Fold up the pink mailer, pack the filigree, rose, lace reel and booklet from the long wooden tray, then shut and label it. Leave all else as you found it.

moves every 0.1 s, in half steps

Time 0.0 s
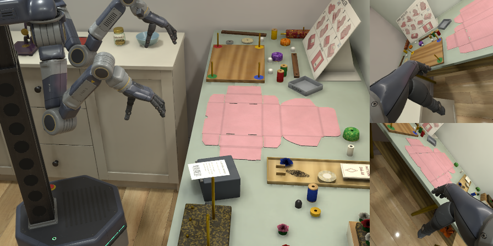C532 R457712604500600500597500525096t515488623i521606624m504606625r487607622l472604602e383716607 L470694713500600500403500475096t515512623i521394624m504394625r487393622l472396602e392698697

R498498502 L498498502
R498492502 L498494502
R498480502e500482498 L498480502e500482500
R498464502e500464502 L498464502e500464500
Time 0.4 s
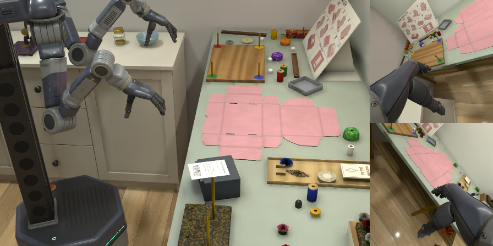C532 R457709604499600500597500525096t515488623i521606624m504606625r487607622l472604602e383715607 L470691713500600500403500475096t515512623i521394624m504394625r487393622l472396602e392696697

R498452502e502454498 L496452501e502454500
R496446501e505454491 L496448501e504452499
R498450502e503456494 L498452502e504454499
R498458502e500458500 L498458500e500458500
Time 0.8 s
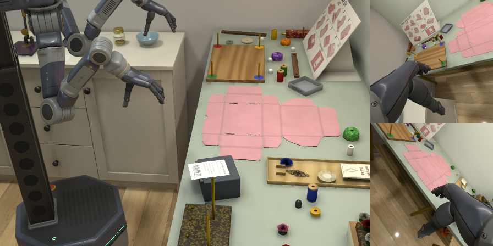C532 R457698604500600500597500525096t515488623i521606624m504606625r487607622l472604602e384705606 L470680713500600500403500475096t515512623i521394624m504394625r487393622l472396602e393686697

R498468502e495464509 L498468502e496464503
Re494476511 L498484502e494478503
R498496502
hold
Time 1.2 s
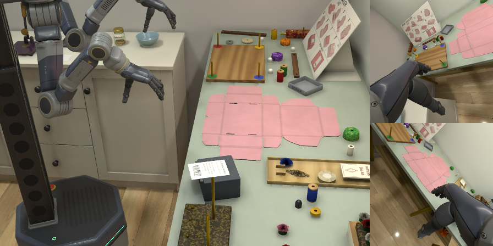C532 R457695604499600500597500525096t515488623i521606624m504606625r487607622l472604602e383699608 L470677713500600500403500475096t515512623i521394624m504394625r487393622l472396602e392681697

hold
hold
hold
B504497494
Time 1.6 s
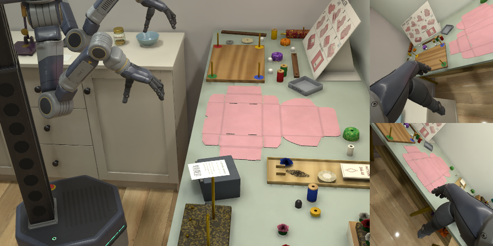C532 R457695604499600500597500525096t515488623i521606624m504606625r487607622l472604602e383700607 L470677713500600500403500475096t515512623i521394624m504394625r487393622l472396602e392681697

B511490480
B520481464
B528474450
B533468440
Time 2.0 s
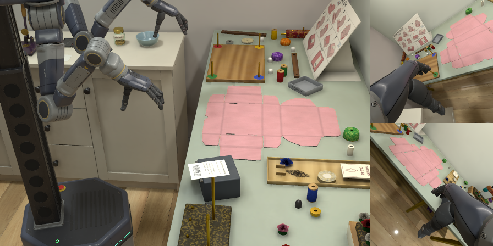C532 R458695585500600500599500513096t515488623i521606624m504606625r487607622l472604602e385699599 L484677692500600500401500487096t515512623i521394624m504394625r487393622l472396602e402681688

R503502494 L503500494 B536465433
B537464432
B536466435
B532469441
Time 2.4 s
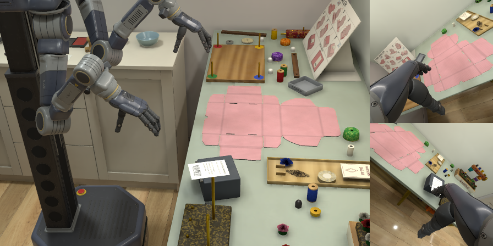C532 R456695552499600501600501493096t515488623i521606624m504606625r487607622l472604602e386699582 L502677652500600500400500507096t515512623i521394624m504394625r487393622l472396602e421681665

B526475451
B518483465
B510491482
hold
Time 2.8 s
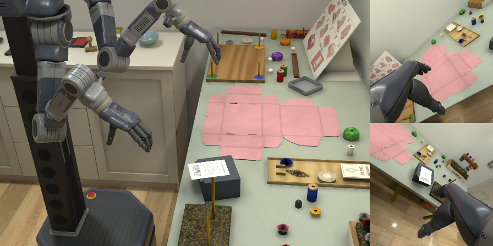C532 R452695538500600501599500484096t515488623i521606624m504606625r487607622l472604602e385700572 L507677633500600501401500516096t515512623i521394624m504394625r487393622l472396602e429681651

hold
hold
hold
hold
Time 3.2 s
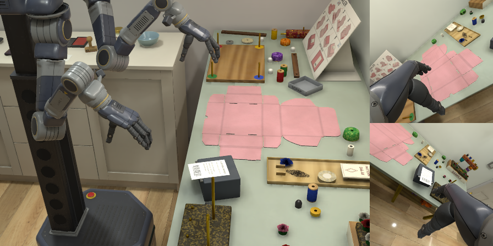C532 R451695540500600500599500484096t515488623i521606624m504606625r487607622l472604602e385699572 L507677635500600500401500516096t515512623i521394624m504394625r487393622l472396602e429681651

hold
hold
hold
hold
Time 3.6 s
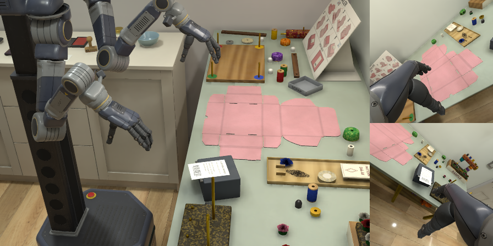C532 R452695539500600500599500484096t515488623i521606624m504606625r487607622l472604602e385699572 L507677634500600500401500516096t515512623i521394624m504394625r487393622l472396602e429681651

L502498502
L508496503500502498500
L518494504501504494500e517504510
L527492508501506492500e528506518
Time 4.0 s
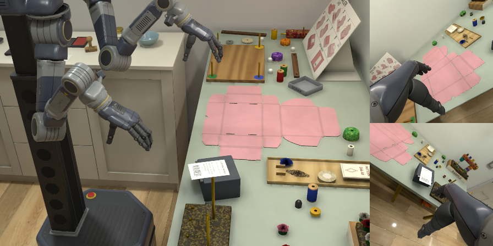C532 R452695539500600501599500484096t515488623i521606624m504606625r487607622l472604602e385699572 L510676634502600501402502518096t515512623i521394624m504394625r487393622l472396602e431681652

L537490513503508490500e536506521
L542488516504510488500e541506526
L548490519504512488500e546508534
L553492523506512487500e549508541
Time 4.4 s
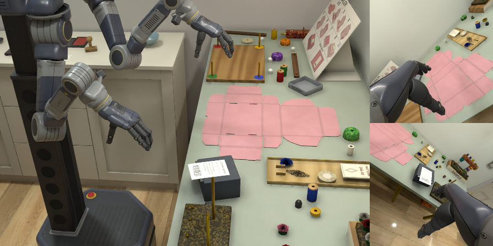C532 R452695539500600500599500484096t515488623i521606624m504606625r487607622l472604602e385699572 L521674638511599504404509526096t515512623i521394624m504394625r487393622l472396602e440682658

L555496530508514487500e550510549
L556504534508516489500e549510557
L555510540509514491500e546510563
L554518546511514491500e543510568
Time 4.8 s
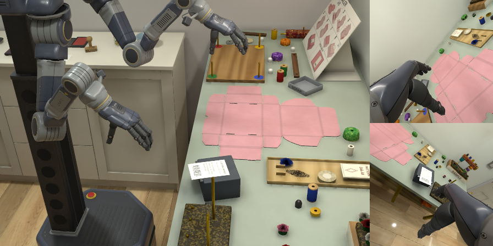C532 R452695539500600500599500484096t515488623i521606624m504606625r487607622l472604602e385699572 L534676645519598510408514537096t515512623i521394624m504394625r487393622l472396602e450684670

L552526549511514493500e539512574
L545534554508514497500e532510575
L538540560508514501500e524510576
L534546565508512503500e518508577
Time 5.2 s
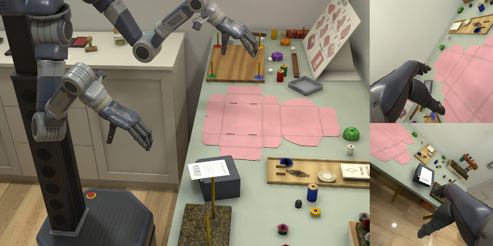C532 R452695539500600501599500484096t515488623i521606624m504606625r487607622l472604602e385700572 L544684657521597515413512548096t515512623i521394624m504394625r487393622l472396602e458687686

L527552566507510505500e510508576
L520554565505508505500e505508571
L514554564503508506500e499508566
L506552561503506508500e496506560
